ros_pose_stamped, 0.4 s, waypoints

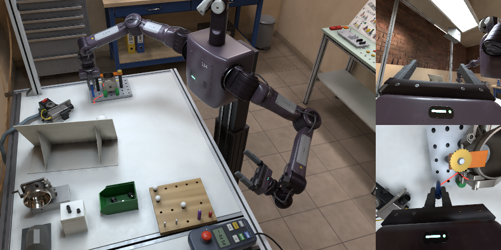R 428 -630 97, 0 0 -100, -95 30 0, 14. L 250 443 319, 45 -69 57, -84 -55 0, 110. Base. Camera 960 1052 1282, -45 -61 -65, -82 57 3
right_pose: {position: {x: 0.4283, y: -0.6304, z: 0.0967}, orientation: {x: 0.592, y: -0.806, z: 0.000, w: 0.001}}
right_gripper: {position: 0.0138}
left_pose: {position: {x: 0.2499, y: 0.4433, z: 0.3193}, orientation: {x: 0.409, y: -0.221, z: 0.778, w: 0.422}}
left_gripper: {position: 0.1100}
base: {forward: 0.0000, left: 0.0000, turn_left: 0.000}

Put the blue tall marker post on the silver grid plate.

right_pose: {position: {x: 0.4287, y: -0.6296, z: 0.0865}, orientation: {x: 0.593, y: -0.805, z: 0.000, w: 0.000}}
right_gripper: {position: 0.0063}
left_pose: {position: {x: 0.2499, y: 0.4434, z: 0.3192}, orientation: {x: 0.409, y: -0.221, z: 0.778, w: 0.422}}
base: {forward: 0.0000, left: 0.0001, turn_left: 0.000}
